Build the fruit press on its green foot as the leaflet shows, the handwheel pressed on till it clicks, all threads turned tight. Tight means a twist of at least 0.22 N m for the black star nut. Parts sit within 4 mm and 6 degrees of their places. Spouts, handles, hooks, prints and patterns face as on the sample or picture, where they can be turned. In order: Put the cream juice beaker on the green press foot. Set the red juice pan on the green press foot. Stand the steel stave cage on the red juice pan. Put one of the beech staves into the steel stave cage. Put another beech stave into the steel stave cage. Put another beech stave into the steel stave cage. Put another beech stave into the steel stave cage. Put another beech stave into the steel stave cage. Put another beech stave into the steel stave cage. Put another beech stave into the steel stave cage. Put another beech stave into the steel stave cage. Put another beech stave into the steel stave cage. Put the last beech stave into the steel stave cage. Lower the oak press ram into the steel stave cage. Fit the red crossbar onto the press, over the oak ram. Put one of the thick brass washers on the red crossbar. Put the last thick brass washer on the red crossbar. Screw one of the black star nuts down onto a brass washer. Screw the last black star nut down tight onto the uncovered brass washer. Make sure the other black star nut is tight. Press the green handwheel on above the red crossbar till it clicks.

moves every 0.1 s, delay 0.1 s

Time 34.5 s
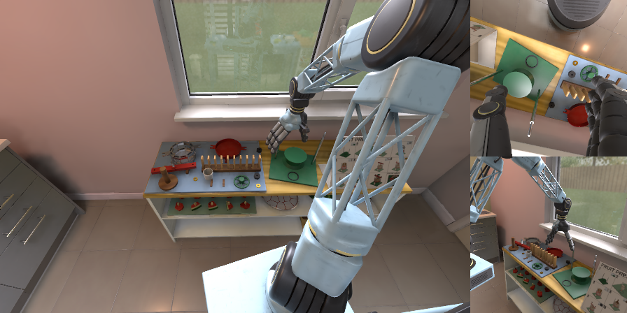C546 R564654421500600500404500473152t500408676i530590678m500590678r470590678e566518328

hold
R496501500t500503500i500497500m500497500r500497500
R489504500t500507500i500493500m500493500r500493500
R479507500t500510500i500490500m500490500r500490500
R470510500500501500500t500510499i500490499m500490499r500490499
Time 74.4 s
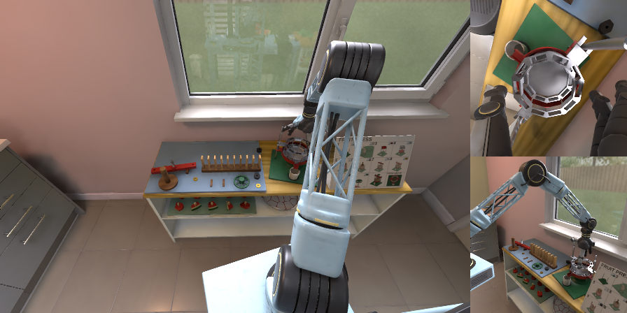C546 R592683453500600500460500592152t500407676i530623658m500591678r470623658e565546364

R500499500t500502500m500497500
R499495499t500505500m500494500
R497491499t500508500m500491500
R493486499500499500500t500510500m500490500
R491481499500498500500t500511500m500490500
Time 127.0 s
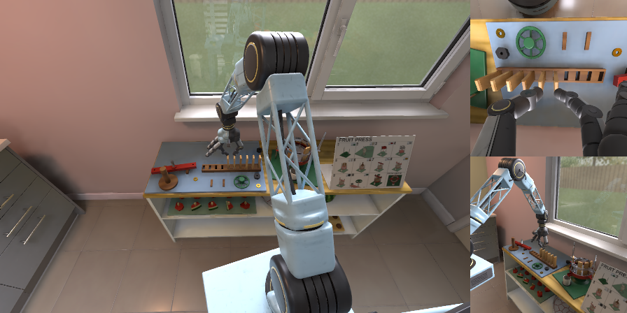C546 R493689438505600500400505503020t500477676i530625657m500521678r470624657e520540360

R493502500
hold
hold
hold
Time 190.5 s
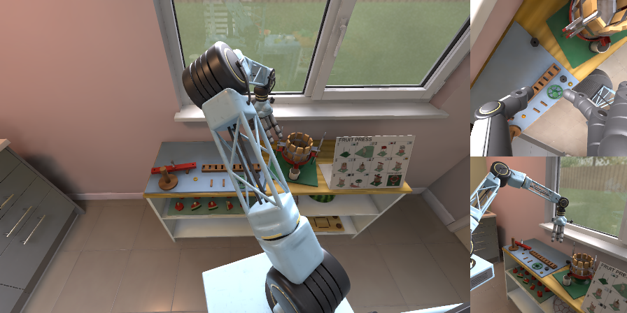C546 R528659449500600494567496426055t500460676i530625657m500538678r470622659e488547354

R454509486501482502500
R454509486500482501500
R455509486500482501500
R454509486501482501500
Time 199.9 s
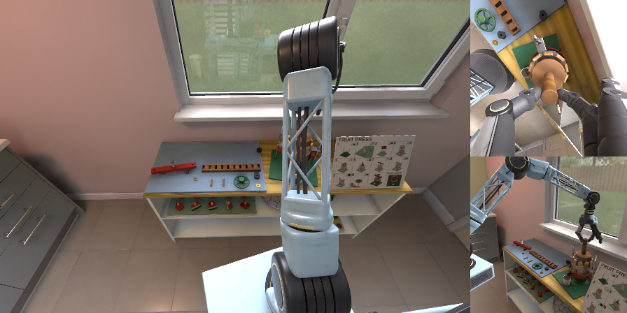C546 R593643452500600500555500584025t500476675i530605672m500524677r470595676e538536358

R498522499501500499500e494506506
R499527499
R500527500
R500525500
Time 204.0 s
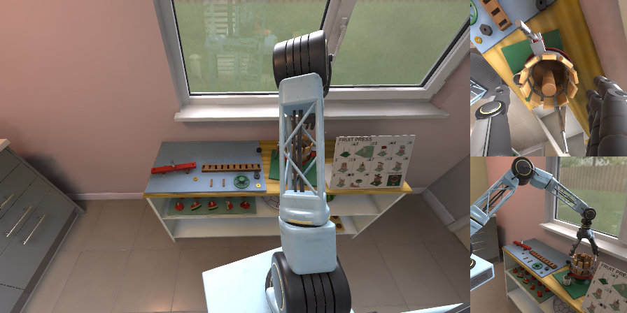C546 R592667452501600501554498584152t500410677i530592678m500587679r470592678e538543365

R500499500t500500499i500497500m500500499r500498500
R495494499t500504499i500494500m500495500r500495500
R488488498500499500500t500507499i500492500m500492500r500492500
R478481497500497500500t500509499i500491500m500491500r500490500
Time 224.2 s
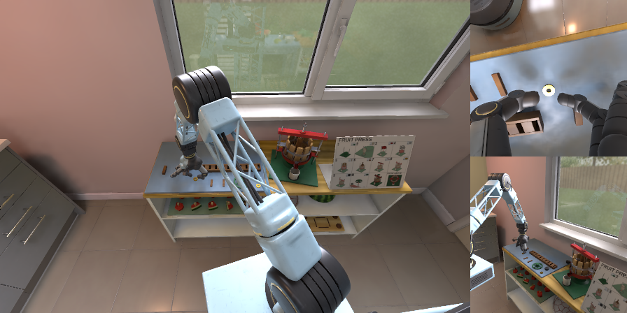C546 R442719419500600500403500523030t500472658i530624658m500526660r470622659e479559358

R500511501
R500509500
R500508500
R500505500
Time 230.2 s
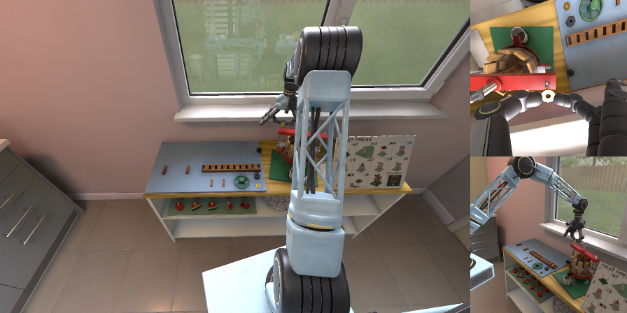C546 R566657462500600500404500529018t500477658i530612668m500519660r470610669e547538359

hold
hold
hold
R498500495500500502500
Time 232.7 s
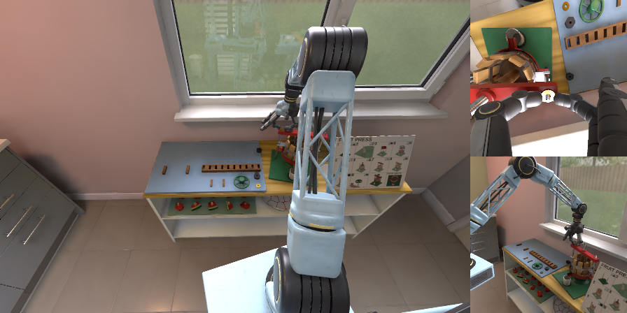C546 R565664459496600501404496529018t500477658i530604673m500519660r470609669e550538359

R500501499t500498500i500500501m500502500r500500501
R500500499i500500501m500503500r500501500
R500494500t500494500i500503498m500507500
R500487501i500511492m500505500r500508494
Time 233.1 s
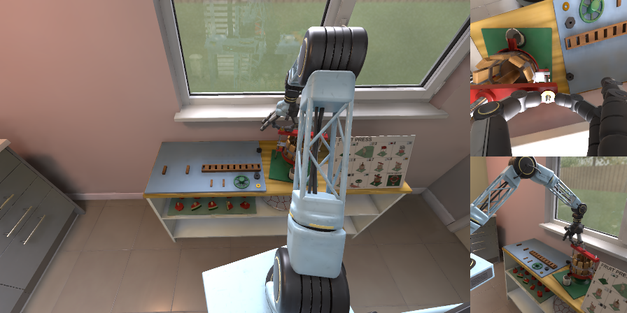C546 R565664459496600501404496529021t500476658i530605672m500521660r470610669e550538359

R500482500t500497500i500509494r500510492
R499482498i500516488
R496486493500497499500i500511492r500509493
R492492487500493499500i500507494r500508493
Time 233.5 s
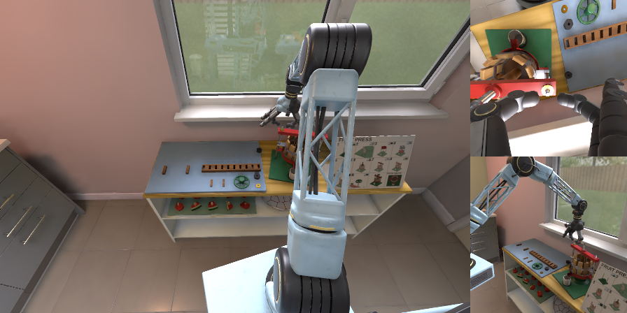C546 R565657458496600501404496529030t500472657i530613667m500525660r470618663e549534356

R485504476500489499500i500505496r500505496
R481518468500486499500i500507494r500503497
R479529467500485499500i500507494
R480535469500486500500i500504496r500502498
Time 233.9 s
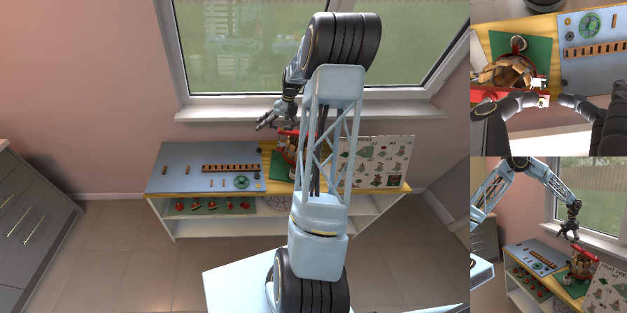C546 R559659449498600501401497514031t500472657i530621661m500525660r470623658e548530351

R482539470500487500500
R483540470500487500500i500502498
R483540471500487499500i500503497
R482541472500487499500
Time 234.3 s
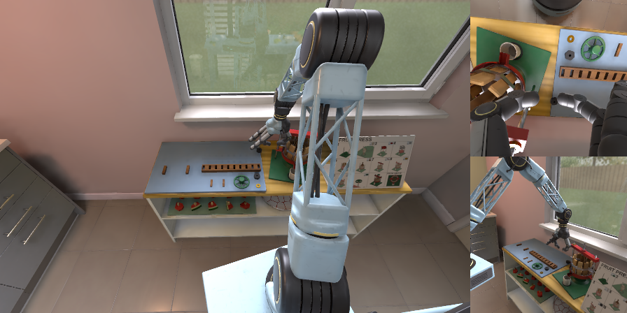C546 R551676436498600501400498493030t500472657i530621660m500525660r470623659e547529350

R482541472500487500500i500504496e494508510
R483540472499487500500
R483540471499488499500
R483540472500488499500
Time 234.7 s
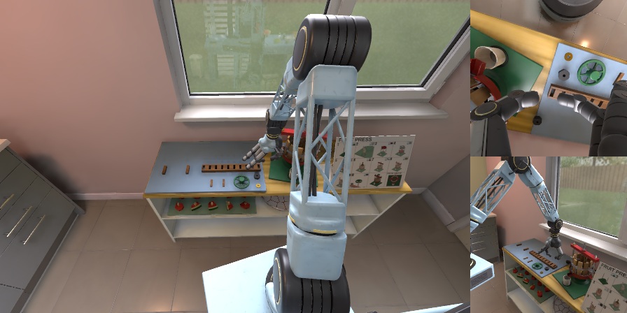C546 R543694424499600500404499473030t500472657i530621660m500525660r470623659e545532354

R483538473500488500500
R485535475500489500500
R487529479500490500500
R489522483500492500500
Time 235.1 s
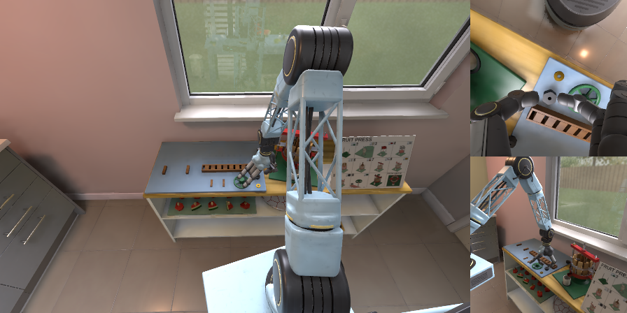C546 R536710412500600500410500457030t500472657i530621660m500525660r470623659e542538361

R493516488500495500500
R497510493500497500500
R498505496
R499501499
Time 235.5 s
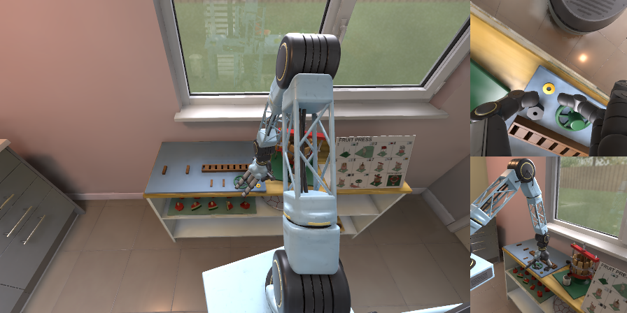C546 R533718407500600500414500449030t500472657i530621660m500525660r470623659e539542364

hold
hold
R501504500
R501509500
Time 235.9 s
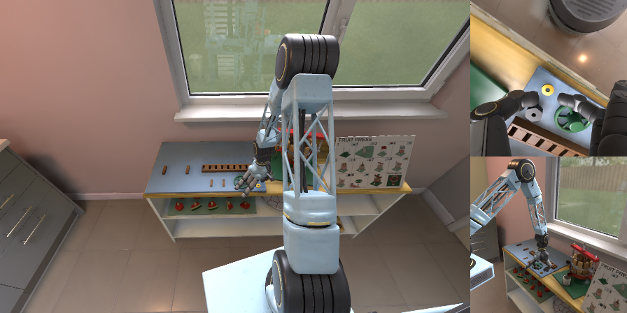C546 R533718407500600500414500449030t500472657i530621660m500525660r470623659e539542364

R501512500
R501511500
R500508500
R500506500
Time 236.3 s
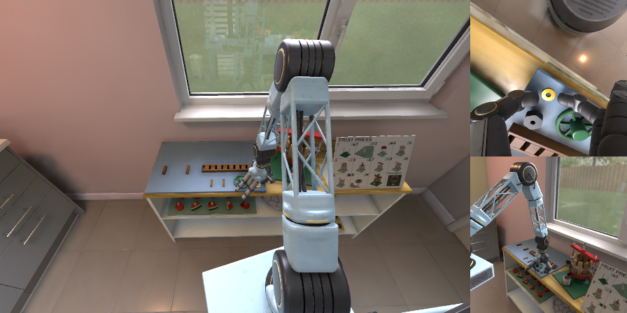C546 R533723407500600500414500449030t500472657i530621660m500525660r470623659e539545367

R500503500
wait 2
Rt500504500i500503497m500497500r500502498
Rt500505500m500495500
hold
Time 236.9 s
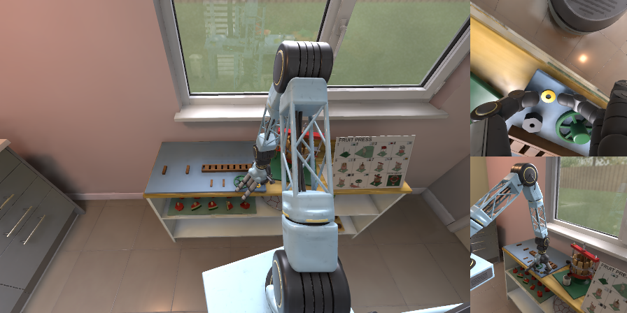C546 R533724407500600500414500449028t500473657i530621660m500524660r470622659e539547368

Rt500504500m500495500
Rm500495500
Rt500503500
Rt500498500m500500501
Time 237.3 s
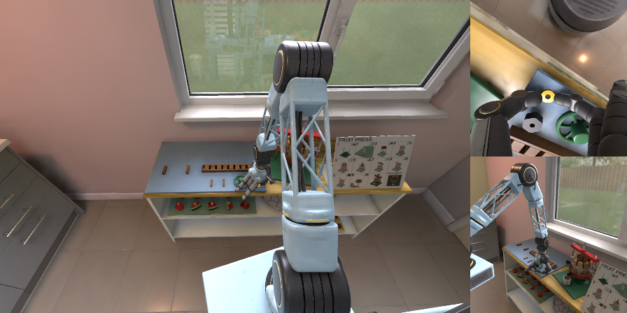C546 R533724407500600500414500449018t500477658i530620661m500519660r470622660e539547368

Rt500500499i500503497m500498499r500502498
Rt500501499i500499501m500496498r500497502
Ri500496503r500494505
Rt500503499i500495504m500495498r500494505
Ri500495504m500496499r500494505
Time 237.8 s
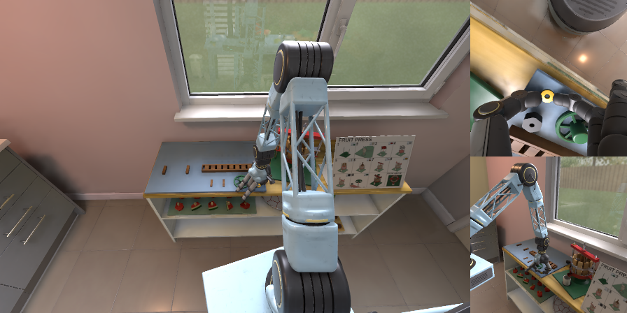C546 R533724407500600500414500449017t500477657i530617664m500517659r470618663e539547368

Ri500494504r500494504
Rt500503499i500496503r500494504
Rr500494504
Ri500497502r500492506
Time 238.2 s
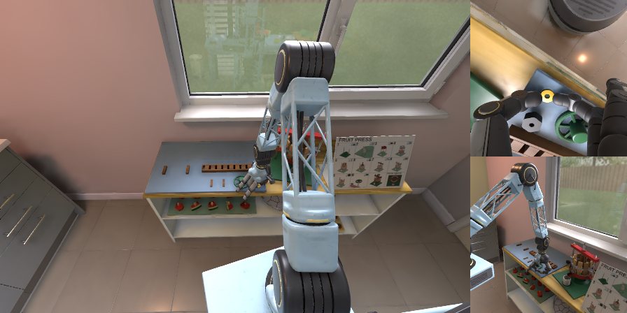C546 R533724407499600500414499449017t500477658i530612668m500517660r470616664e540547368

Ri500499501
hold
R501499501t500504499i500499500r500494505
R501496501i500500499r500495504
R501492500i500499500m500495498
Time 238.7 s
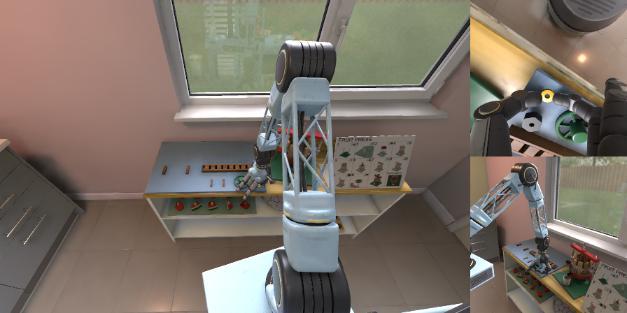C546 R533724407499600499414499448016t500477658i530610669m500517660r470615665e540546368

R500490500i500495503
R500487500i500493504
R501483500500501500500
R507476503500503500500
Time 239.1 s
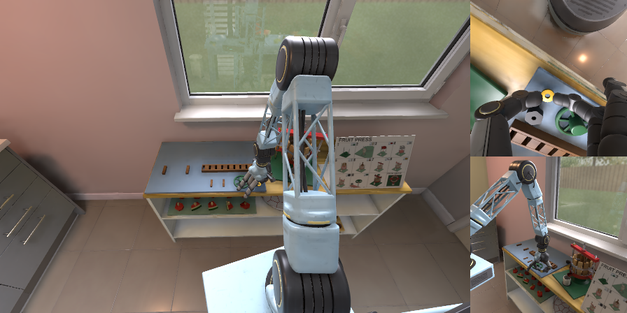C546 R533720407500600500414500449016t500478658i530605671m500517660r470611668e540543365

R516468508500507500500i500497502e508481480
R525464512500512500500
R532463515500515500500
R536463517499517500500
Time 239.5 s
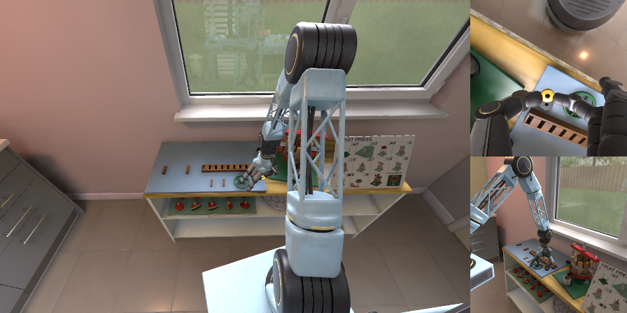C546 R539706410500600500409500458016t500478658i530601674m500517660r470611668e543535357

R537463518499517500500
R537463518500517500500
R537462518500517499500
R537463518500517499500
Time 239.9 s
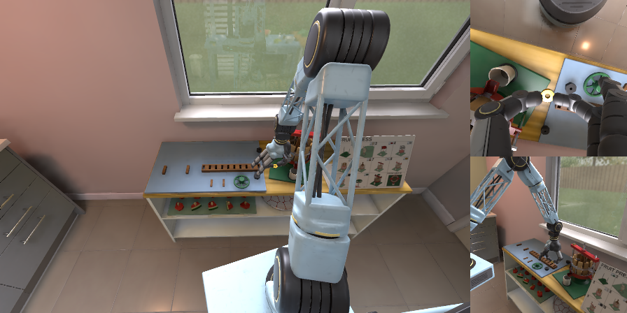C546 R555690417500600500402500482016t500478658i530600674m500517660r470611668e550528348

R537463518500517500500
R538463518500518500500
R537463518500518500500
R536463518500517499500
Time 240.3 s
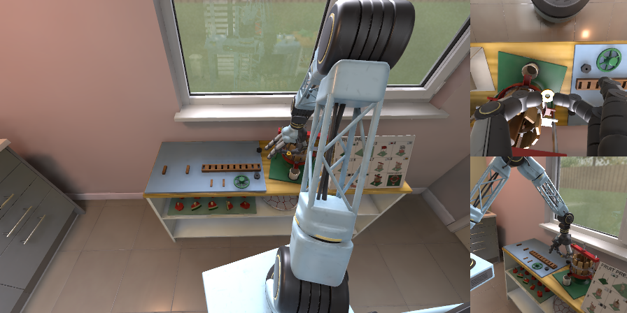C546 R573672426500600500401500513016t500478658i530600674m500517660r470611668e554524342

R537463517499517499500
R538464518499517500500
R538465518500517500500e504503504
R538466519500518499500
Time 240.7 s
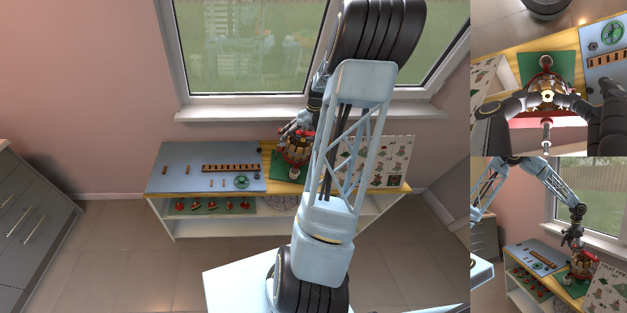C546 R588657432500600500406500535016t500478658i530600674m500517660r470611668e556524342

R538466519500518499500
R540474519500518500500
R541486519500519500500
R538502518500518499500
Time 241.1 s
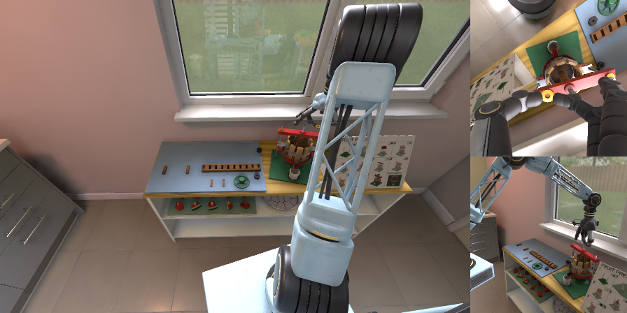C546 R607642441499600500421500562016t500478658i530600674m500517660r470611668e561529348

R534517516500516499500
R526526512501512500500
R518529508501508500500
R510525504501505499500
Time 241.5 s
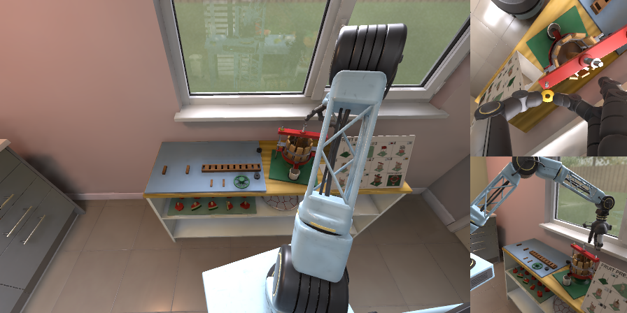C546 R619648447499600499435500576016t500478658i530600674m500517660r470611668e566537354

R505518503
R503510501500501500500
hold
R500500500
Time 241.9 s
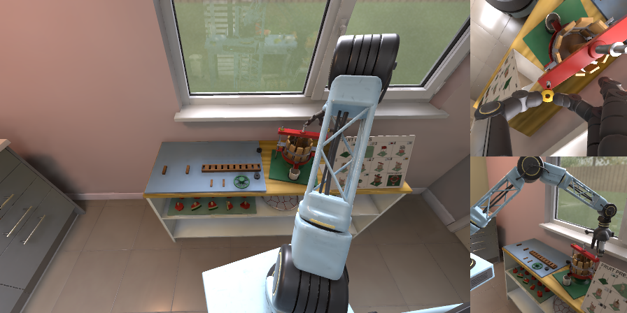C546 R623657448500600500439500580016t500478658i530600674m500517660r470611668e568541358

hold
hold
R496500497501500500500
R492499494502500500500
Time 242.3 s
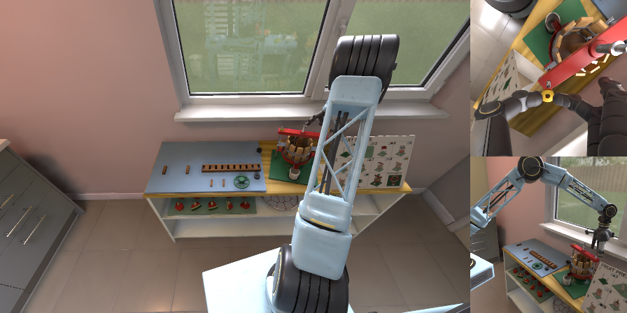C546 R623657448500600500440500580016t500478658i530600674m500517660r470611668e568541358

R492501495
R495503497
R497504499
hold
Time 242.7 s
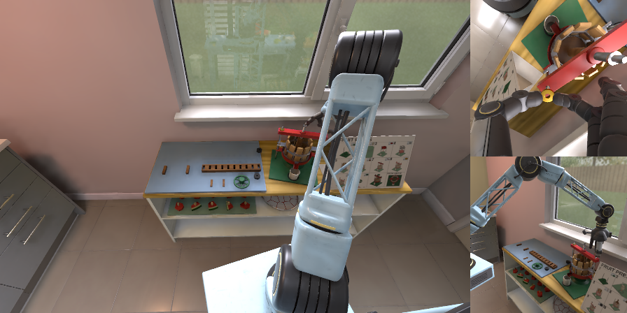C546 R620658447500600501440499580016t500478658i530600674m500517660r470611668e567539356

hold
hold
R501502500500500501500
R501503500
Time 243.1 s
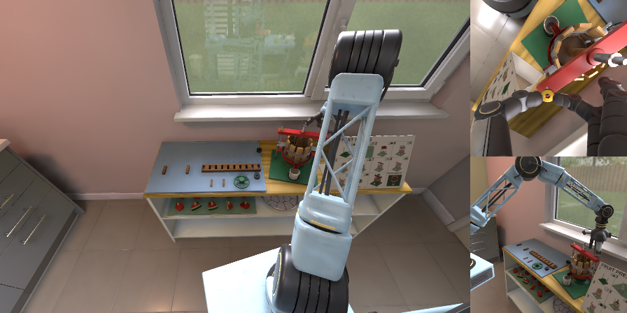C546 R619658447500600501439499580016t500478658i530600674m500517660r470611668e566539356

R500504500
R499505500
R500507500
R500508500t500504498i500500499m500496499
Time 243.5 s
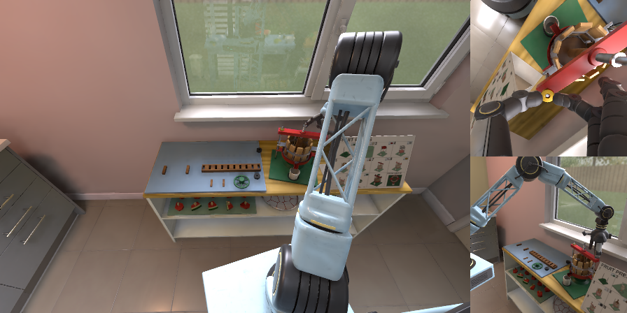C546 R620660447499600501440498580016t500478658i530600674m500517660r470611668e567539357

R500508500
R500506499
hold
hold
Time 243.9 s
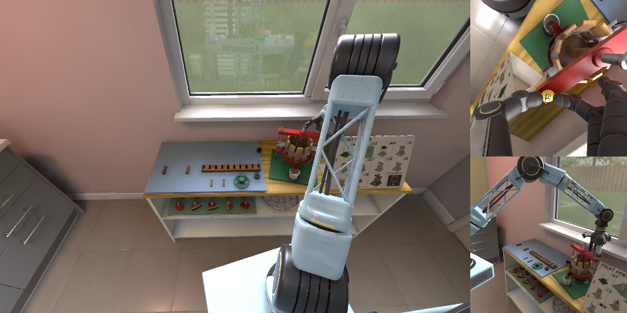C546 R620663447499600501440498580016t500478658i530600674m500518661r470611668e568541358

R499500500
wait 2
R500500500
R500501500t500502499m500497499
R500502500t500499500m500499500
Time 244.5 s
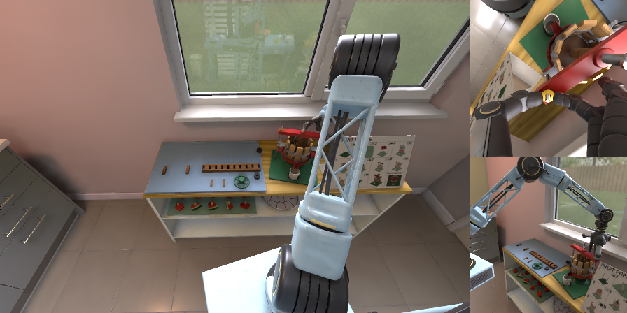C546 R620663447499600501440498580016t500478658i530600673m500518661r470611668e568541358

Rm500501500
Rt500499500
Rt500499500m500502500
Rt500498500m500502500
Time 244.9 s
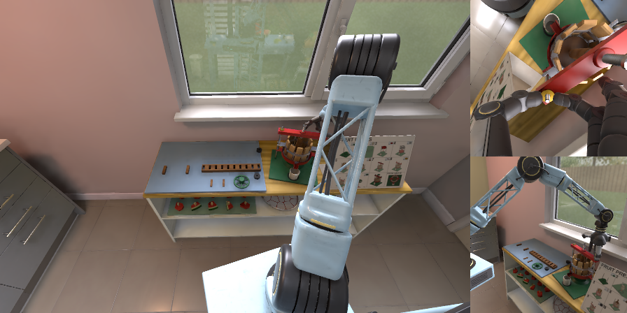C546 R620664447499600501440498580018t500477658i530600673m500518661r470611668e568541358

R500498500t500494500i500502499m500506500r500501499
R500493500t500494500i500512493m500507500r500507495
R500488500t500496500i500518489r500509493
R500485500t500499500i500518488r500510492
R500485500m500501499r500508493
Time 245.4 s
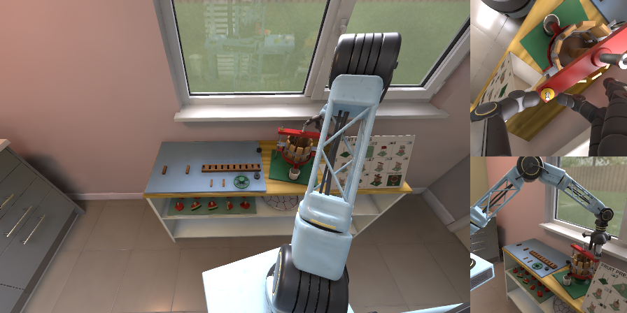C546 R620661447499600501440498580030t500472658i530610668m500525661r470616664e568540357

R500488500i500507494
R500493500i500505496r500503497
R500497500
Rr500501499
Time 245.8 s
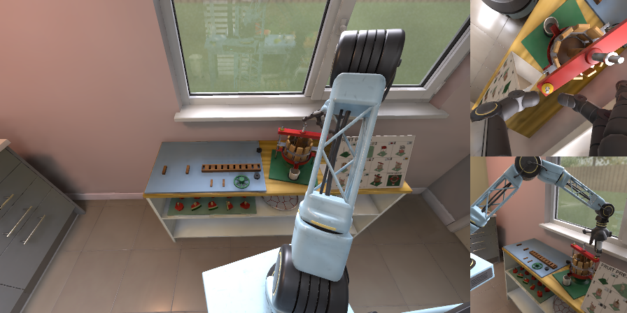C546 R620656447499600502439498580031t500472658i530623658m500526660r470624658e567538356

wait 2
Rt500498503i500498501m500502503r500499501
Rt500485514i500491508m500516513r500491508
Rt500464520i500479515m500539520r500479515
Rt500449517i500471518m500549516r500472518
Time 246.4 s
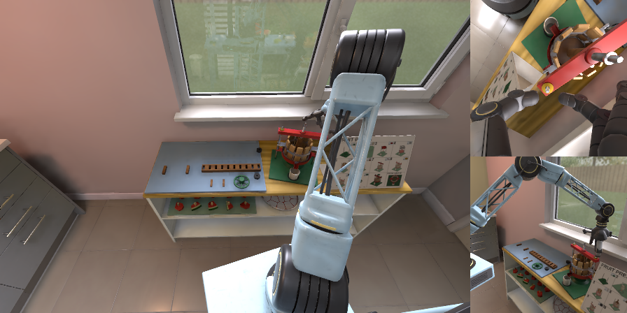C546 R620656447499600501440498580039t500468662i530622659m500530665r470623659e567538356

Rt500451506i500478513m500542505r500476513
Ri500491504r500485507
Rt500484496i500502498m500515497
Ri500505496
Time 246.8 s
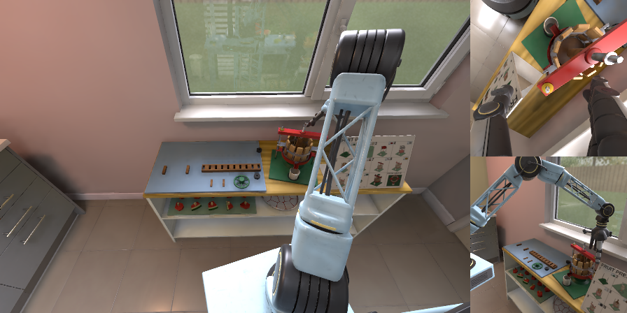C546 R620656447499600501440498580145t500413678i530590680m500582680r470594677e567538356

Ri500506496
R499497500t500501499i500498497m500495500r500496500
R499491500t500505499i500495497m500490500r500492500
R498484499500499500500t500509499i500491497m500488500r500490500
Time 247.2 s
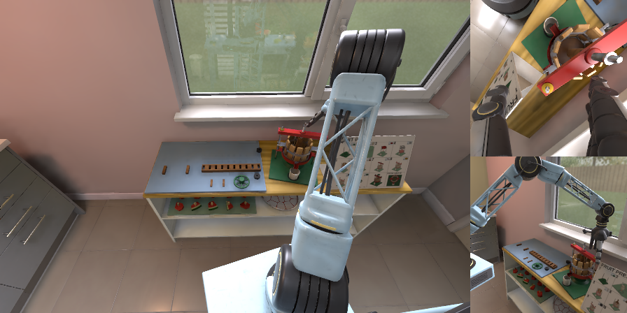C546 R619655447499600501439498580152t500410676i530587681m500587678r470588678e567538355

R496477498500498500500t500510500i500494498m500490500r500490500
R489474497500496500500t500510500i500493499m500490500r500490500
R480475494500492500500t500508500i500491500m500490500r500490500
R471482492500489500500t500507500i500490500m500489500r500489500
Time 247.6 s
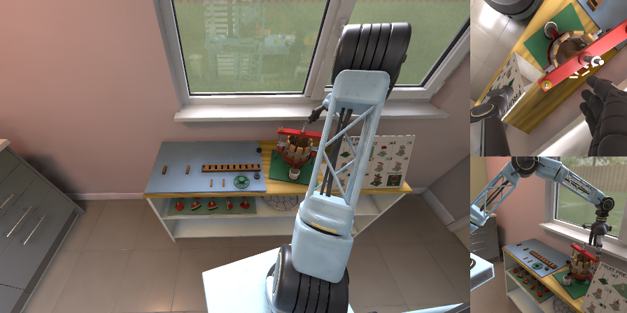C546 R616645446499600502436498577128t500422676i530576678m500573678r470575678e564532350

R465491490500487500500t500506500i500489500m500489500r500489500
R463498489500485500500t500507500i500489500m500489500r500489500e483486486
R462499489500485500500t500507500i500489500m500489500r500489500
R462502489499485500500t500508499i500489500m500489500r500489500
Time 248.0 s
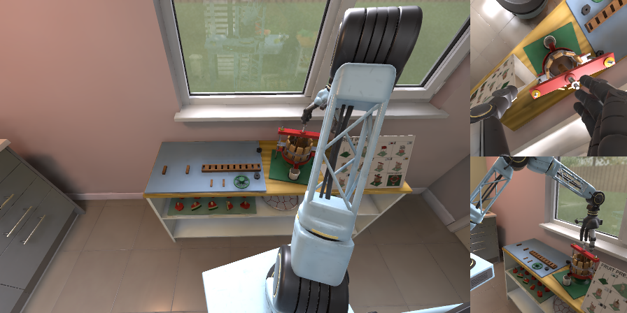C546 R603642442499600502423498564109t500428677i530565678m500561678r470563678e559527345

R463508489499485500500t500509499i500489500m500488500r500489500
R466517489500487500500t500510500i500488500m500488500r500488500
R469525490500488500500t500510500i500488500m500488500r500488500
R471530491500489500500t500510500i500488500m500495500r500489500
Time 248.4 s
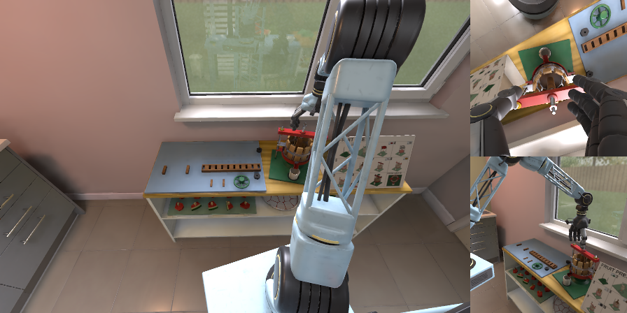C546 R587646437499600501411499546086t500437676i530552678m500547678r470550678e553523340

R472532492500489500500t500510500i500495500m500496500r500495500
R472532492500489500500t500510500i500495500r500497500
R472532491500489500500t500511500
R472533492500489500500t500501500i500499500
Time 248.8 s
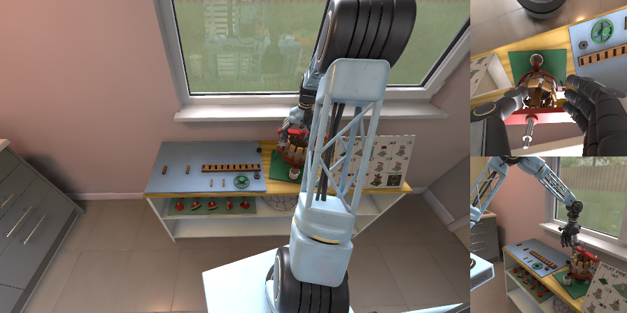C546 R575659434499600501405499530069t500449676i530542678m500541678r470541678e551524342

R472532492500489500500t500503499i500497499m500497499r500497499
R472531491500489500500t500502500i500499500m500499500r500499500
R472532491500489500500t500505500
R472532492500489500500t500501500
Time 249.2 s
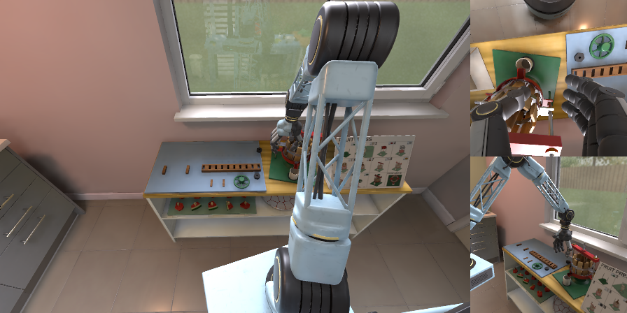C546 R563673430500600501401500513062t500453676i530539678m500539678r470539678e549526346

R472532492500489500500t500503500i500498500m500499500r500498500
R472532491500489500500t500501500i500500499m500500499r500500499
R472532491500489500500t500502500i500499500m500499500r500499500
R473532491500489500500t500502500i500501500m500501500r500501500
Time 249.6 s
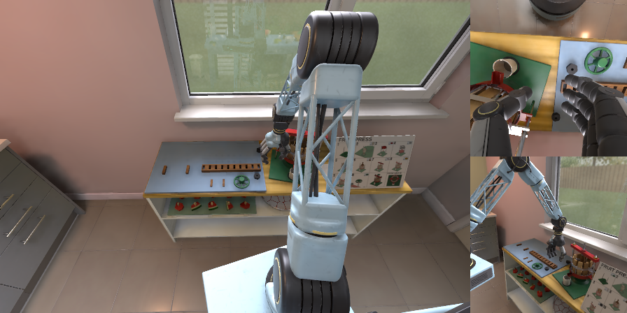C546 R550688427500600500400500496059t500456676i530538678m500539678r470538678e546531352

R473531492500489500500
R474529492500490500500e487513515
R477526493500491500500e487512513
R482522494500493500500e491512512
